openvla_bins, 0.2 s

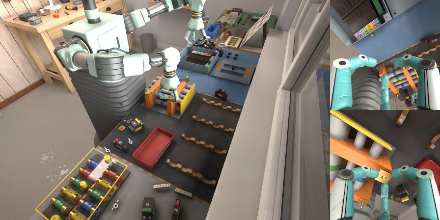R 27 -59 937, 3 71 70, -46 64 -62, 31, tips 0 -23 132, 21 11 132, -21 11 132. L 179 -407 1088, 4 71 70, 88 31 -36, 42, tips 0 29 132, 25 -14 133, -25 -15 132. Base. Camera 1492, -4 -71 -70

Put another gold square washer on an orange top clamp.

128 131 130 128 128 128 29 128 128 128 128 128 128 128 128 128 128 128 128 128 128 128 75 128 128 128 128 128 128 128 128 128 128 128 128
